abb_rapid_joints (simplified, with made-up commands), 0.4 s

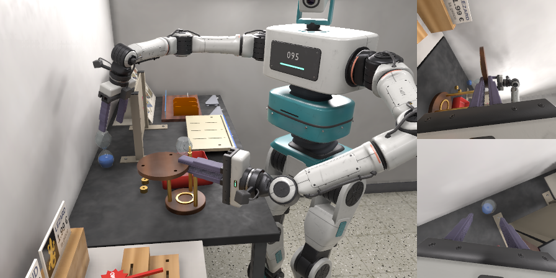R joints 92 38 -91 66 -108 91 87, 623 -374 186, 16 -29 -94, -87 -50 1, 79. L joints 80 49 -110 86 -139 -37 128, 595 84 225, 45 -89 0, 0 0 100, 10. Torso joints 391. Base. Camera 977 748 645, -51 -75 -42, -83 56 0
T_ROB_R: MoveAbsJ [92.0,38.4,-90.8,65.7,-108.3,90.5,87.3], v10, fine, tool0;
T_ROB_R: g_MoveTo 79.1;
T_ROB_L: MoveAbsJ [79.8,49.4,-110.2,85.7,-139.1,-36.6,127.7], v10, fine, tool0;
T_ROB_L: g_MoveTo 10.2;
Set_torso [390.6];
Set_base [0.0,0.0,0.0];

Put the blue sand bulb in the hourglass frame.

T_ROB_R: MoveAbsJ [90.4,34.4,-91.1,52.8,-109.2,88.9,88.3], v150, fine, tool0;
T_ROB_L: MoveAbsJ [79.7,49.4,-110.1,85.7,-139.1,-36.8,127.6], v10, fine, tool0;
T_ROB_L: g_MoveTo 1.4;
